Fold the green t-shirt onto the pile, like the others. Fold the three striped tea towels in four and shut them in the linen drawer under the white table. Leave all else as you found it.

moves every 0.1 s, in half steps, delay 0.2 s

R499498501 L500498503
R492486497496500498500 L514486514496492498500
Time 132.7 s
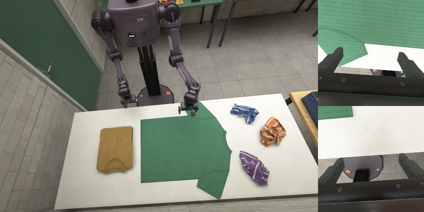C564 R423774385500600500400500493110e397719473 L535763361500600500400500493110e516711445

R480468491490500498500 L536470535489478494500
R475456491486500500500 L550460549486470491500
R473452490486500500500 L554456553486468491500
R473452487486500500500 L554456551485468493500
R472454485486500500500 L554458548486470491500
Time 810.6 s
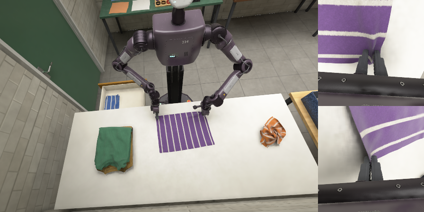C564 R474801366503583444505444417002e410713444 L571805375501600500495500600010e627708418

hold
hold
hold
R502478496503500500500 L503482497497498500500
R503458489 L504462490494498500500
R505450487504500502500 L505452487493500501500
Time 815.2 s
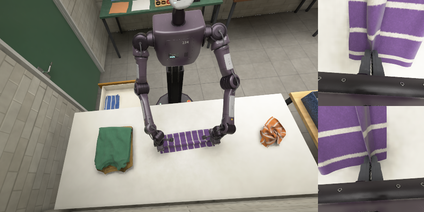C564 R481802302501598483511483402002e454719391 L580803317500600500488500599003e596702384

hold
R500498497497500500500 L500496497494500500500
R500496492493498501510 L500496492487500498510
R500496492493498501508 L500496492486500500507
R500496494494500500516 L500496494489500500516
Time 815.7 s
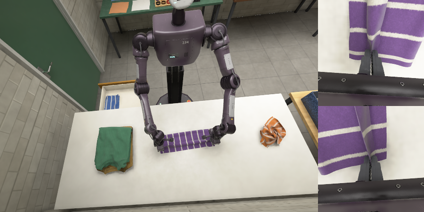C564 R481802302501598482511482402002e454719391 L580803316500600498488502599003e598702384

R500496494496500498500 L500496494490500498500
R502498493496500498513 L499498493492500500513
R502498493494500500500 L500498492492500500500
R502496493494500500509 L500498492490500501521
R499496493 L500496492489500500500
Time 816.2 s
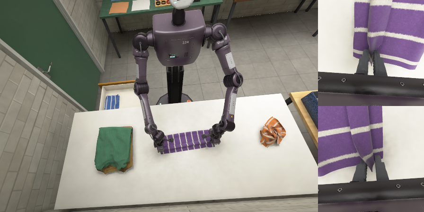C564 R482802299501597477512477404023e454718391 L580802313501599488488512598012e603704388

R499496493496500498500 L502496493490500498500
R502496490494500500500 L502496487492500500500
R500498489494500500500 L502496482493500498500
R503496486494500500500 L502496479493500498500
R500498486 L500498477493500501500
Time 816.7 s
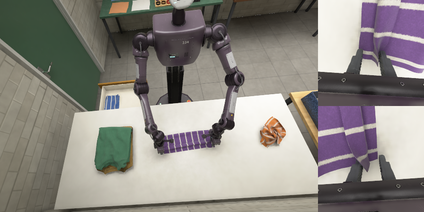C564 R482802297502596473512473405032e453718391 L580802311501598480488520597033e606704390

R500496486494500500500 L502496479493500501500
R502496487494500500500 L502496479493500498500
R500498489494500500500 L503496480493500498500
R502492487 L502492482492500500500
R502476496496500498500 L500476492492500500500
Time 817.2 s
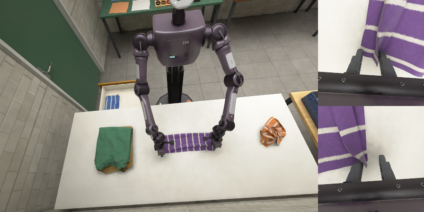C564 R482801291501595468512468406032e455716388 L581802303501596473488527596033e604704389

R501456501494500500500 L499456501492500500500
R497448508496500501500 L501446507492500500500
R497450508496500498500 L498448507492500500500
R497470506 L498468504494500500500
hold
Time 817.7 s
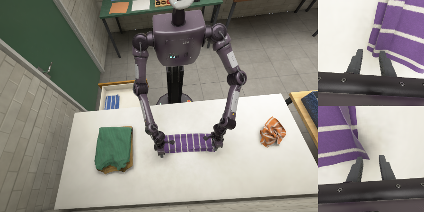C564 R483794290501593464512464408032e452717390 L582794301502594465488535593033e610703392

hold
hold
hold
hold
R500496506
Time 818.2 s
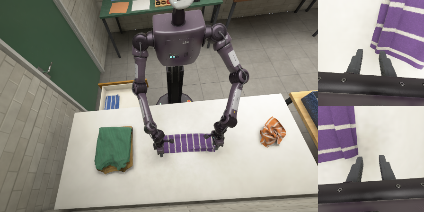C564 R483790290502593463512463408032e450718392 L581790301502593463488537592033e612702393

R501496504
hold
hold
R532482525507504502516 L469480511507504499516
R563464548514506500532 L436462520514508497532
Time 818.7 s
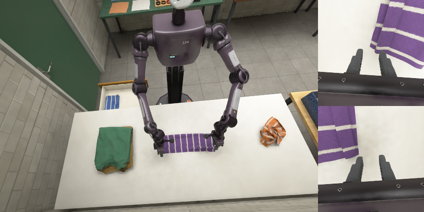C564 R483790290502593463512463408032e450718392 L581790301502593463488537592033e612702393

R575458555517508498500 L425454522517510498500e457484461
R574458554518508499540 L427456525518510499540e451482458
R574458554518508499540 L427456523518510499538
R568462551518508499500 L432460521517510498500
R542476532511504500500 L459474515511506497500
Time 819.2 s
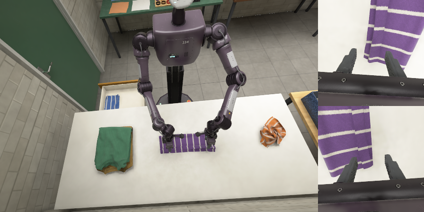C564 R500780302501597476506476403062e459721394 L565781306500597476496524597064e606700387

R512490513
L497498503
hold
hold
hold
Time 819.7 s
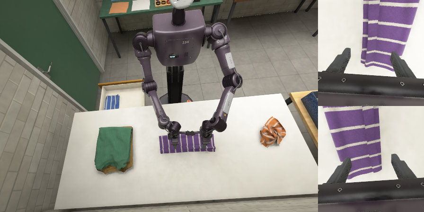C564 R508776307500598482503482402080e468722396 L557776308501599483500517599080e598698382

R499498501
R499500499
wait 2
R498496504
hold
R500502503e506504497 L500502503
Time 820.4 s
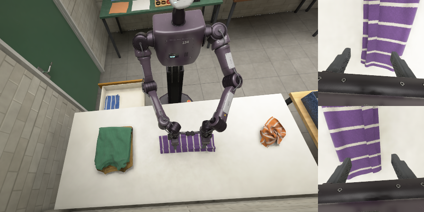C564 R508777307500598482503482402080e468721395 L557776308501599483500517599080e598698382

R500516503e506516497 L500516503e496514496
R500532503e503528494 L500532503e494530497
R499544501e499534493 L500544503e493540498
R499548501e499536493 L497548503e493542498
R497544503e499536493 L499542501e494540497
